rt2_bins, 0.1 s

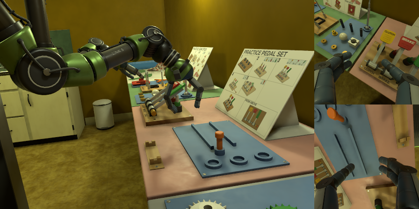R 546 123 113, 13 -4 -99, -99 4 -13, 56, tips 0 -37 145, 12 36 147, -12 36 146. L 342 548 169, 60 43 -67, 58 -81 0, 69, tips 0 44 146, 12 -42 146, -12 -43 147. Base. Camera 492 -644 325, -5 97 -25, 100 3 -8

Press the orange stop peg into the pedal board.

0 138 112 130 127 132 124 140 128 128 128 128 128 128 128 128 128 128 128 128 128 128 128 114 128 128 128 128 128 128 128 128 128 128 128 128
